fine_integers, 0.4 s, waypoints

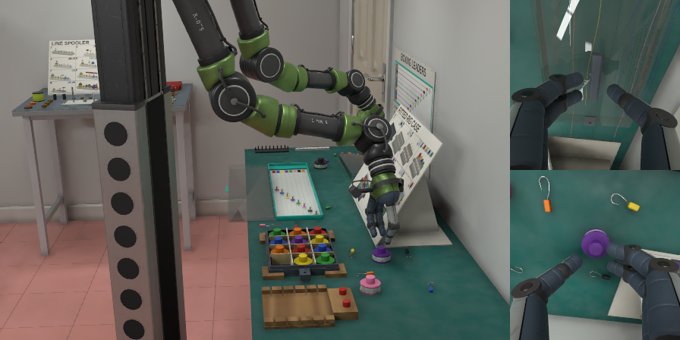R 541 -120 68, 0 0 -100, -51 86 0, 28, tips 0 -23 145, 12 22 146, -12 22 146. L 456 553 72, 0 -1 -100, 95 31 0, 28, tips 0 23 146, 12 -22 147, -12 -22 147. Base. Camera 611 -1600 721, -23 92 -32, 97 24 -3
54115,-11965,6786,-8262,30304,-14,2831,0,-2343,14511,1151,2201,14630,-1152,2195,14635,45631,55253,7223,18413,25417,-69,2799,0,2300,14569,1151,-2210,14685,-1152,-2208,14652,0,0,0

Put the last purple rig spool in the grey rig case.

54148,-12059,4115,-8438,30259,-79,2759,0,-2146,14509,1152,2016,14634,-1151,1999,14632,45630,55230,7232,18511,25375,-76,2792,0,2306,14566,1152,-2219,14680,-1152,-2217,14647,20,-1,-6
